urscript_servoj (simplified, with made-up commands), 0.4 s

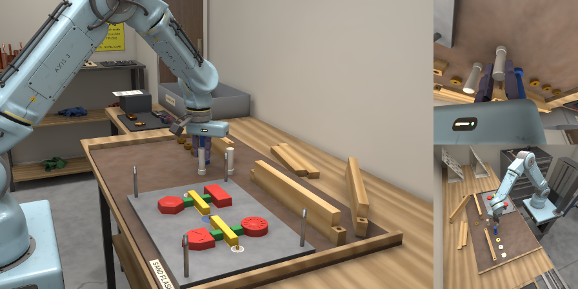R joints -3 36 19 101 -30 54 -30, 557 142 67, 0 0 -100, -70 71 0, 19. Torso joints 457. Base. Camera 162 -840 445, 39 86 -32, 91 -41 1
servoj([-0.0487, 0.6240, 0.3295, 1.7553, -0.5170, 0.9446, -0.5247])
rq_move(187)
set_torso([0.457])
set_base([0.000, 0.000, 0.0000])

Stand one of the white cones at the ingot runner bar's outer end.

servoj([-0.0322, 0.5907, 0.3351, 1.7601, -0.5115, 0.9766, -0.5468])
rq_move(255)
